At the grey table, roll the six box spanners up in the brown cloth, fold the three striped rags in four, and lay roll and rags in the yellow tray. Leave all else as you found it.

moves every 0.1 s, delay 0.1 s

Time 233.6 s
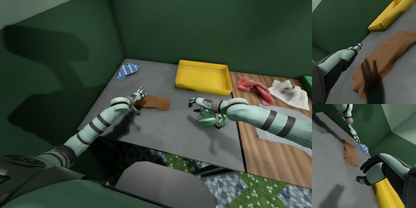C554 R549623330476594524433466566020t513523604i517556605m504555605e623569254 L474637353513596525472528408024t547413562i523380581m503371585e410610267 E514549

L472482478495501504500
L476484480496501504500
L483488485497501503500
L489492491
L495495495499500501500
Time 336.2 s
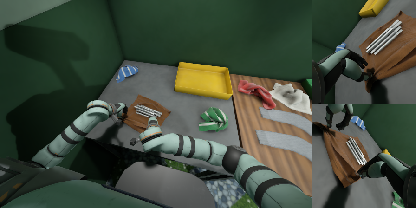C554 R491633310500599511504489599000t511539605i518540605m503537605e563606267 L450636332500600500469500405022t513478604i518443605m503443605e392606257 E514549

R499490494
R500491495501500500500
R500492496502500500500
R500494496
hold
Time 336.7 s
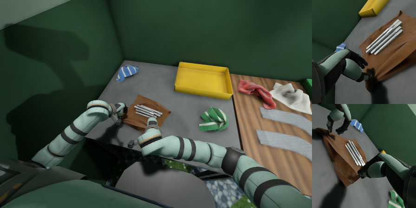C554 R491629308500599514504486599000t511539605i518540605m503537605e562607267 L450636332500600500469500405022t513478604i518443605m503443605e392606257 E514549

hold
hold
hold
hold
hold
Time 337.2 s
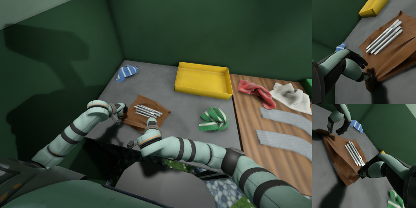C554 R491628307500599514504486599000t511539605i518540605m503537605e561607266 L450636332500600500469500405022t513478604i518443605m503443605e392606257 E514549

hold
hold
hold
hold
hold
hold
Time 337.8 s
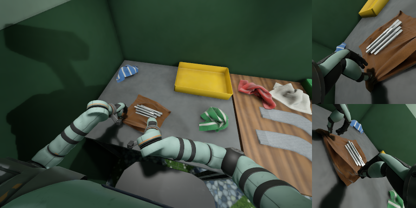C554 R491628307500599514504486599000t511539605i518540605m503537605e561607266 L450636332500600500469500405022t513478604i518443605m503443605e392606257 E514549

hold
hold
hold
hold
hold
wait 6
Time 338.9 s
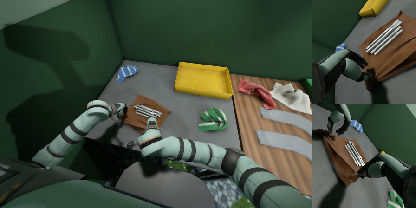C554 R491628307500599514504486599000t511539605i518540605m503537605e561607266 L450636332500600500469500405022t513478604i518443605m503443605e392606257 E514549

hold
hold
hold
hold
hold
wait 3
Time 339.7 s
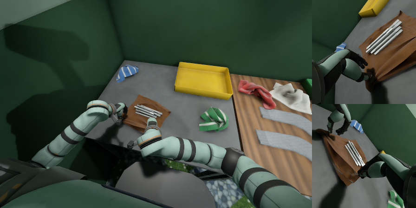C554 R491628307500599514504486599000t511539605i518540605m503537605e561607266 L450636332500600500469500405022t513478604i518443605m503443605e392606257 E514549

hold
hold
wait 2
L503498496501502500500t500502500i500498500m500498500
L505499493503503499500t500506500i500494500m500495500
L508500488506505497500
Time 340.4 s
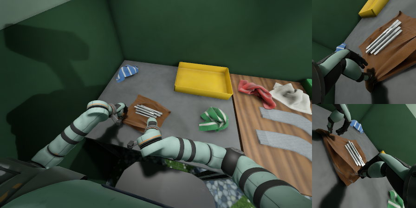C554 R491628307500599514504486599000t511539605i518540605m503537605e561607266 L451636331500600501467501405023t513478604i518443605m503443605e392606257 E514549

L511500485508507496500t500504500
L511500484509507497500i500499500
L510501486507506497500
L507503491504504498500
L503505496502502499500
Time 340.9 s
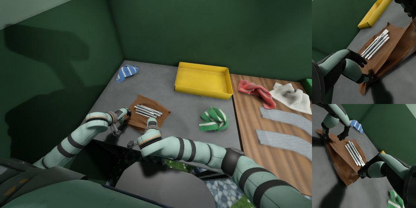C554 R491628307500599514504486599000t511539605i518540605m503537605e561607266 L456637325507599514458515411033t512484604i518438605m503438605e391606247 E514549

L501506498
L500507499
L500506499
L501505499
L501504499
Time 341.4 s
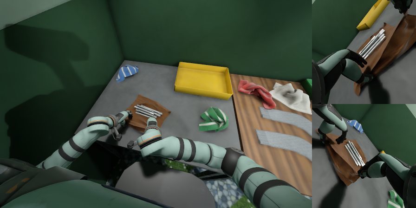C554 R491628307500599514504486599000t511539605i518540605m503537605e561607266 L456641324508599515456517412033t512484604i518438605m503438605e392606244 E514549

L501502499
hold
L500499499
hold
hold
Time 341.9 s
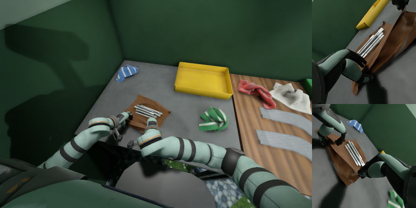C554 R491628308500599514504486599000t511539605i518540605m503537605e561607266 L456642324508599515456517412033t512484604i518438605m503438605e392607243 E514549

Lt500499500i500501500m500501500
Lt500495500i500505500m500504500
hold
Lt500495500i500505500m500504500
Lt500496500i500505500m500504500
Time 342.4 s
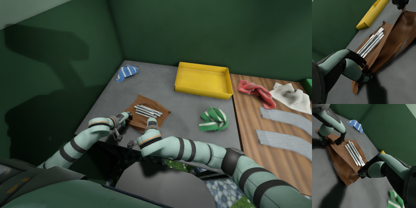C554 R491628308500599514504486599000t511539605i518540605m503537605e561607266 L456643324508599515456517412027t513480604i518441605m503441605e392607243 E514549

Lt500496500i500505500m500504500
Lt500496500i500505500m500504500
Lt500496500i500505500m500504500
Lt500496500i500505500m500504500
Lt500496500i500505500m500505500
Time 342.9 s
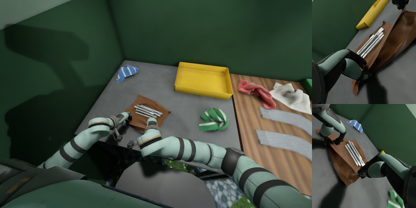C554 R491628308500599514504486599000t511539605i518540605m503537605e561607266 L456642324508599515456517412013t513474604i518449605m503447605e392607243 E514549

Lt500496500i500506500m500505500
Lt500495500i500506500m500505500
Lt500495500i500506499m500505500
Lt500495500i500506499m500505500
Lt500495500i500505499m500505500
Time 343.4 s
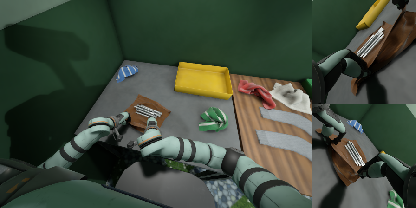C554 R491628307500599514504486599000t511539605i518540605m503537605e561607266 L456642324508599515456517412001t513469605i518456606m503454605e392607243 E514549

Lt500494500m500505500
Lt500492499i500505498m500505500
Lt501487496i499509497m500504498
Lt503474488i497517492m501508495
Lt504464479i496525486m501511492
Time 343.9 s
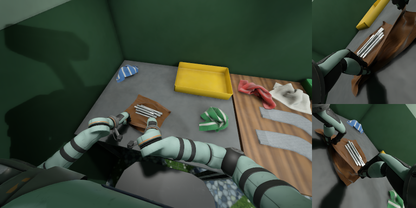C554 R491628308500599514504486599000t511539605i518540605m503537605e561607266 L456642324508599515456517412000t513468606i519457606m503459606e392607243 E514549

Lt505463478i495526485m501512493
hold
Lt505465479
hold
hold
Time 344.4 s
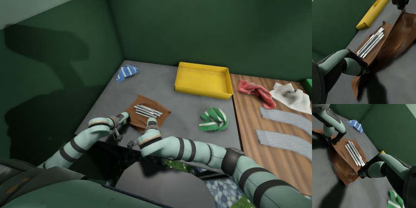C554 R491628308500599514504486599000t511539605i518540605m503537605e561607266 L456642324508599515456517412000t512465605i519459605m504459605e392607243 E514549

R500498498 L501497499
L500495499
R500499497 L499493498
R501499497 L499491497
R501498496 L499490496
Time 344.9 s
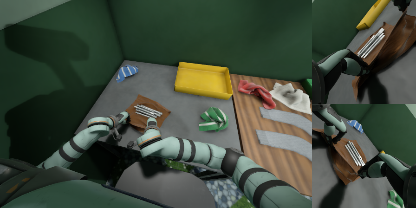C554 R490628307500599514504486599000t511539605i518540605m503537605e561607266 L456641324508599515456517412000t511465605i519459605m504459605e391606244 E514549

R500498496 L499489496
R500499496 L498488496
R500499496 L498488496
R500498496 L499488496
R500498496 L498489496
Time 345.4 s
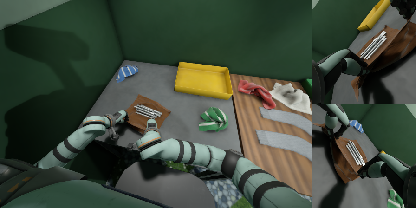C554 R490628305500599514504486599000t511539605i518540605m503537605e561608265 L455636322508599515456517412000t511465605i519459605m504459605e389604243 E514549

R500498496 L498489496
R500499496 L498488497
R500499496 L499489497
R500498496 L499491497
R501498497 L499492497
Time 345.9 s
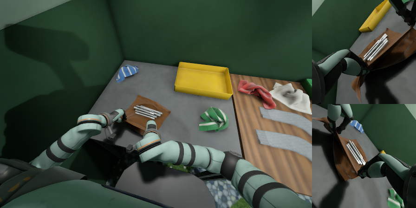C554 R490628304500599514504486599000t511539605i518540605m503537605e560609264 L454630321508599515456517412000t511465605i519459605m504459605e387602244 E514549

L500494498
hold
hold
hold
hold
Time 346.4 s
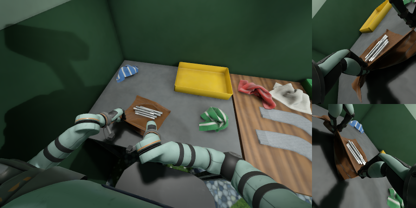C554 R490628303500599514504486599000t511539605i518540605m503537605e560609263 L453628320508599515456517412000t511465605i519459605m504459605e386601244 E514549

hold
hold
hold
hold
hold
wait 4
